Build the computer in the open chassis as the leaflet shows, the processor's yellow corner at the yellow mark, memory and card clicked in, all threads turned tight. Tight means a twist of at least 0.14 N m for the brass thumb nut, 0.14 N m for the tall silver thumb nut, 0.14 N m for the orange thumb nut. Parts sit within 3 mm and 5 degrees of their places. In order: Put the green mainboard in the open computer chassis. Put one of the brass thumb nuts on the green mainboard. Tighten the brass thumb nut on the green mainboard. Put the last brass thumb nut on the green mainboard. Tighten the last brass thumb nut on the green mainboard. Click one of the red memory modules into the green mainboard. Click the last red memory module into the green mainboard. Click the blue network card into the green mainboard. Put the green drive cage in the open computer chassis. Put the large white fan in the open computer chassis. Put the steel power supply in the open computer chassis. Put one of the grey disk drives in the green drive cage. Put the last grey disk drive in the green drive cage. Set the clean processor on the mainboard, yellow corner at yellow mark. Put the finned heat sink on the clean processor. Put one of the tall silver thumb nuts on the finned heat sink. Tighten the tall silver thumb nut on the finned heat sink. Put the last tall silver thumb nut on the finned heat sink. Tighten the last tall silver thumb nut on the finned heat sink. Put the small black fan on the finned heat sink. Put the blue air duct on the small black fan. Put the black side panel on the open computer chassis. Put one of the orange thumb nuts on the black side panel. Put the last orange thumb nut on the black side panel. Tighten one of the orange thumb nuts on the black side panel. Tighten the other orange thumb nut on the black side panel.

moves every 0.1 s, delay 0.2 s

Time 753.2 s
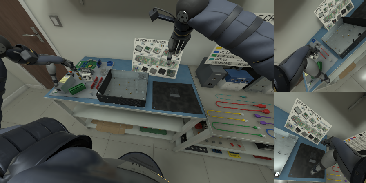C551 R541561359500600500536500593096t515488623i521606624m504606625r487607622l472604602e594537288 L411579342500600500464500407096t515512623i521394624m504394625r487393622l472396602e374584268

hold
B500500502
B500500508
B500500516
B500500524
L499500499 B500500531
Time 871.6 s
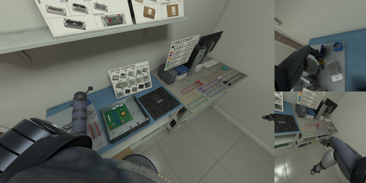C551 R629591279500600500536500593096t515488623i521606624m504606625r487607622l472604602e627552177 L393666354499600499587500451010t515466623i524441624m506440624r489457555l478458551e428634264

L548498522501535499500
L550498518501535499500t502485494
L551498513500535499500i498508497
L552499509500534499500
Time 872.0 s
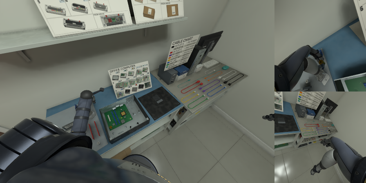C551 R629591279500600500536500593096t515488623i521606624m504606625r487607622l472604602e627552177 L413665365499600499550500414010t515465623i524440625m505440624r489457555l478458551e422632265

L553499504501534499500t501483494i498509497m500510496
L553499500501535498500t502481493i498510496m500510495
L552500495500535498500t502478492i498512496m500513495
L551503490500535499500
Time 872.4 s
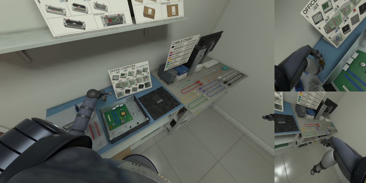C551 R629591279500600500536500593096t515488623i521606624m504606625r487607622l472604602e627552177 L436665368499600500501500400010t515465623i523441625m505440624r489457555l478458551e417630267

L549508486500535499500
L547513483500534499500t501480493i499511496m500511495
L544517479500534499500t501484495i499508497m501509496
L541521475500534499500t501487496i499506498m501507497
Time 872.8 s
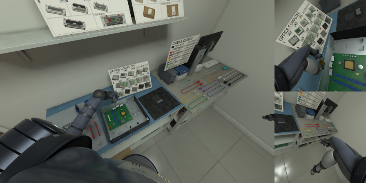C551 R629591279500600500536500593096t515488623i521606624m504606625r487607622l472604602e627552177 L458667363499600500450499413010t515465623i523441625m505440625r489457555l478458551e412626272

L537523472499534499500t500490497i499505498m501506497
L534524469499535499500t500492498i499503499m500505498
L530523468500534499500t500494498i499502499m500504498
L524520471500530499500
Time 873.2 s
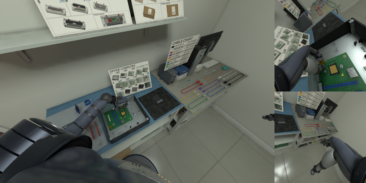C551 R629591279500600500536500593096t515488623i521606624m504606625r487607622l472604602e627552177 L475677352499600500414499449011t515467624i524441625m507440625r489457555l478458551e410624277

L517516477499523499500t501494498
L511511484499516499500t501491497i499503499m500506497
L506506491499509499500t502485495i499506498m499508496r500500501
L502502496500504499500t502481494i499508498m499510496
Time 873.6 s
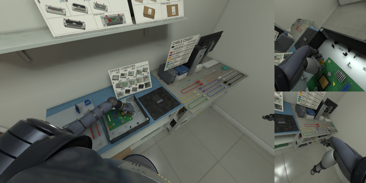C551 R629591279500600500536500593096t515488623i521606624m504606625r487607622l472604602e627552177 L484685340499600500401499487012t515467624i523441625m507440625r489457555l478458551e411624280

Lt502480493i499509497m499511495e503502498
Lt502480493
Lt502483494r500500499
Lt501485495i498507497m500509496
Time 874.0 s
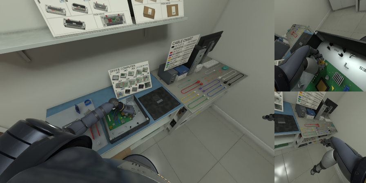C551 R629591279500600500536500593096t515488623i521606624m504606625r487607622l472604602e627552177 L486686339500600500400500494010t515466623i524441625m506440625r490457556l478458551e412625280

Lt501487496i498506498m500508497
Lt501488496i498505498m500507497
Lt501489496
Lm500507497
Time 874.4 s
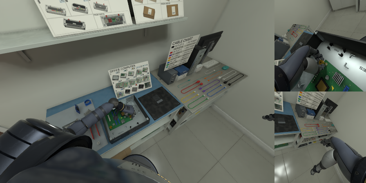C551 R629591279500600500536500593096t515488623i521606624m504606625r487607622l472604602e627552177 L486686339500600500400500493011t515466624i524441625m506440625r490457556l478458551e412625280

Lt501489497i499505499
L500500500t501485495i499506498m500508496
L499501500t502483494i499508497m500509496
L499503499501501499500t502484494i499507497
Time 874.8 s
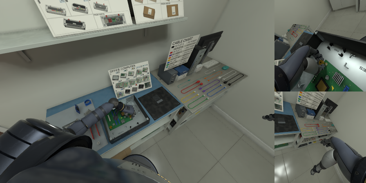C551 R629591279500600500536500593096t515488623i521606624m504606625r487607622l472604602e627552177 L486686339500600500400500493011t515467624i523441625m506440625r490457556l478458551e412625280

L498504499t502485495
L498505500501501499500
L499505500
L501504499t501484494
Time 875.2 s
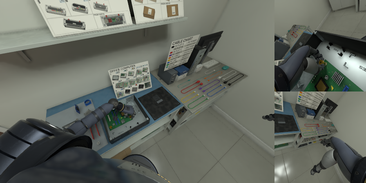C551 R629591279500600500536500593096t515488623i521606624m504606625r487607622l472604602e627552177 L485687338501600501400501494011t515466623i524441625m506440625r490457556l478458551e412625279

L500505499
L500505499
Lt502481494i498508498m500510496
Lt502479492i498509497m499511495
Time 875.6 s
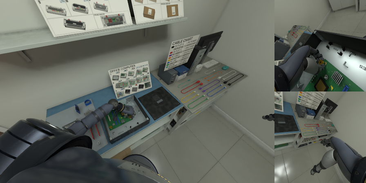C551 R629591280500600500536500593096t515488623i521606624m504606625r487607622l472604602e627552177 L485688339502600502400502495010t515466623i524442624m506440624r490457556l478458551e412625280

hold
Lt502482494m499510496
Lt502485495i498508497m500509496
Lt502486495i499507497
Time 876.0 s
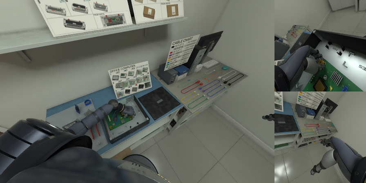C551 R629591279500600500536500593096t515488623i521606624m504606625r487607622l472604602e627552177 L485689338502600501400502495010t515465623i524441625m505440625r490457556l478458551e412625279

Lt501488496i499506498m501508497
Lt501489496i499505498m500507497
L500501501500507500500t502482493i498509497m500510495
L500501501500518500500t502478491i498511496m499512494
L499500501500530500500t503474490i498512496m500513494
L499500501500539500500t503473488i497514495m500514493
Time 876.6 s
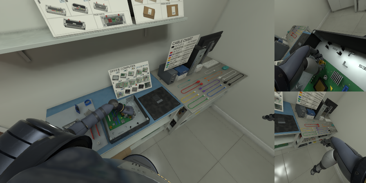C551 R629591279500600500536500593096t515488623i521606624m504606625r487607622l472604602e627552177 L485689339502600502400502503010t516466623i524441625m506440624r490457556l478458551e413624283

R500500501 L500501501500544500500
L500501501500545500500t502476490i497513495m499513494
L500500501499535500500t501479492i498511496m499511495
L500500501499517501500t500481493i498510496m499510495
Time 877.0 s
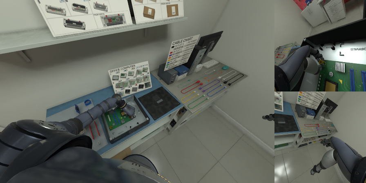C551 R629591279500600500536500593096t515488623i521606624m504606625r487607622l472604602e627552177 L485689339503600501418502557010t516465623i524441625m507440624r490457556l478458551e421621298

Lt500484494i498509497m499509496
Lt500485495
Lt500486495i498508497m500508496
Lt500493498i499504499m500504499
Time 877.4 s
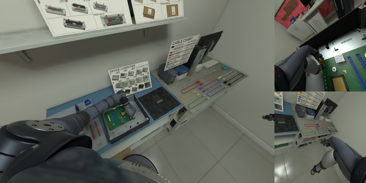C551 R629591279500600500536500593096t515488623i521606624m504606625r487607622l472604602e627552177 L485689339502600499434502575010t516465623i524440625m506440625r490457556l478458551e424620302

Lt501500500i501500500m501500500
R500500500 L500501500501489500500t500501500i500499500m500499500
L500501500502470502500t500502500i500497500m500498500
R499500500 L500500499502457503500t500503500i499497500m500496500
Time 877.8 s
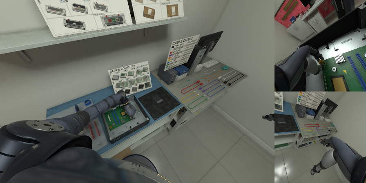C551 R629591279500600500536500593096t515488623i521606624m504606625r487607622l472604602e627552177 L485689339502600500429501570013t516467624i524439625m506439625r490457556l478458551e423620300

L501499500501453503500t500503500i500497500e479509463
L501499500501452503500
L502499500500452504500t500502500r500501502l500501501
L502499499500452504500t499502500i500499500m500499500r500502504l500502504e500513461
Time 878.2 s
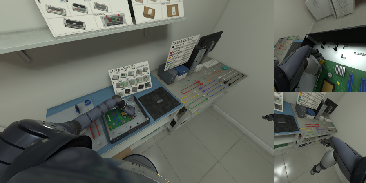C551 R629591279500600500536500593096t515488623i521606624m504606625r487607622l472604602e627552177 L485689339496600501401496510020t516470624i524435625m506435625r490457556l478458551e414624286

L502499500499452504500r500501503l501503504
L501499500498452503500r500501506l501501505e526520457
L501499500498452503500
L500500500498463503500r500500504l500500503
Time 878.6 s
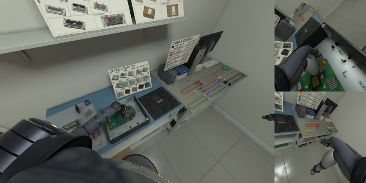C551 R629591279500600500536500593096t515488623i521606624m504606625r487607622l472604602e627552177 L486688339493600494419490443023t515472624i524434625m506434625r490459560l478461555e419630269

L500500500499482502500t500501501r500500502
Lr500500502l500500502
hold
hold
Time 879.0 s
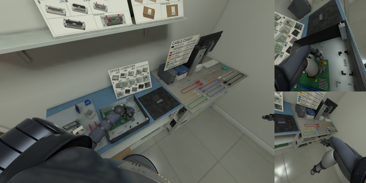C551 R629591280500600500536500593096t515488623i521606624m504606625r487607622l472604602e627552177 L485688339493599490443487419024t515473625i524434626m506434625r490459565l478461558e427634261

Lr500501501
hold
hold
hold
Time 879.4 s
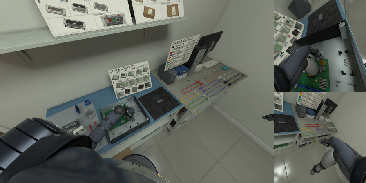C551 R629591279500600500536500593096t515488623i521606624m504606625r487607622l472604602e627552177 L486688339493599490443487419024t515473625i524434626m506434625r490460566l478461559e428634261

L500500500t500494500i500505500m500504500
hold
Lt500494500i500505500m500505500
L501500500501504500500t500495498i500502499m500501499
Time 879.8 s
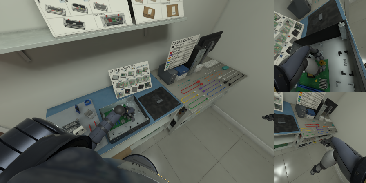C551 R629591279500600500536500593096t515488623i521606624m504606625r487607622l472604602e627552177 L486688339493599489443487419017t515470625i524438626m506437625r490460566l478461559e428634261

L502500500501525500500t501486495i499506498m500504498r500499498l501500499
R500500500 L502500500500547500500t503477491i498509496m500508496r500500497l501500497e465483544
L500500500499558500500t504473489i498511496m499511495r500500497
L500500501499560499500t503467485i498513495m499513494r500500497e483478554
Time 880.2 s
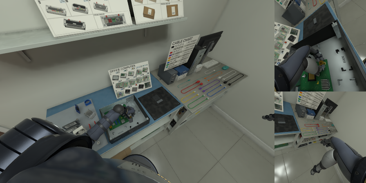C551 R629591280500600500536500593096t515488623i521606624m504606625r487607622l472604602e627552177 L486688339489599493418487444012t516467624i523442624m506440624r490460564l479461558e419631270

L501499501500560499500t502466484i498513495m499513494r500500497l501499498
L501499500500560499500i497515494m500513494r500500497l501499498
L501499500499560499500t499469486i497513495m500512495r500500497l500500498
L501499501499560500500t498473488i498512495m500510495r500499497l500500498
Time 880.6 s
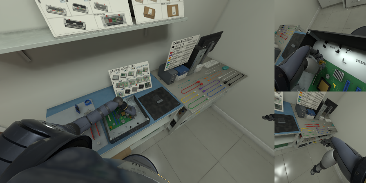C551 R629591279500600500536500593096t515488623i521606624m504606625r487607622l472604602e627552177 L486689338488599504405487529009t518466624i524442624m506441624r490460561l479460555e417622292

L501499501500560500500t497476490i498510496m499508496l500500498
L501500500500561499500t496480492i498508497m500507497r500499498l500499498
L501499500499561500500t496483494i498507498m500506498r500499498l500499498
L501499501499560501500t496484494
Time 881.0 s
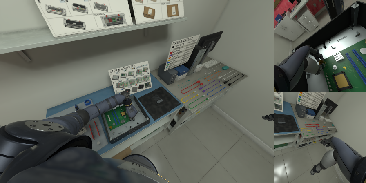C551 R629591279500600500536500593096t515488623i521606624m504606625r487607622l472604602e627552177 L485689338496599512464487592010t518466624i523442624m506440624r490459558l479460553e427618306

L501500501500560500500i499507498m500506498r500499499l500499499
L501500500500557500500t496485495r499499499
L501500499500536501500
L502500499t497484494i499507497m499507497r500499499
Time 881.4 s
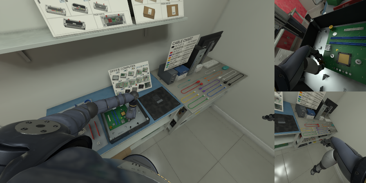C551 R629591279500600500536500593096t515488623i521606624m504606625r487607622l472604602e627552177 L485689339506599511547487587011t516466624i524441625m507439625r490458556l478458551e435613314

hold
L502500499500501500500
Lt498482494m500508497
Lt499479492i498508497m500510496
